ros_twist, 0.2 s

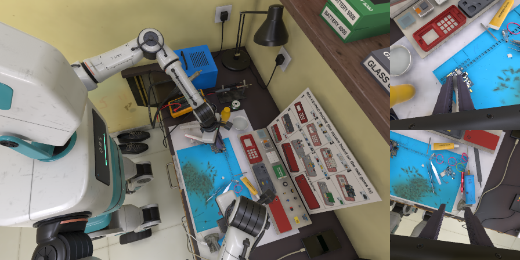R 447 -268 210, 0 0 -100, 17 -99 0, 45. L 554 50 25, 31 -18 -93, -49 -87 0, 11. Base. Camera 333 -268 898, 13 43 -89, 97 -26 2

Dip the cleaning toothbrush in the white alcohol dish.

right_twist: {linear: {x: 0.000, y: 0.000, z: 0.000}, angular: {x: 0.00, y: 0.00, z: 0.00}}
right_gripper: {position: 0.045}
left_twist: {linear: {x: -0.045, y: -0.010, z: -0.001}, angular: {x: 0.00, y: 0.00, z: 0.00}}
left_gripper: {position: 0.000}
cmd_vel: {linear: {x: 0.000, y: 0.000}, angular: {z: 0.00}}
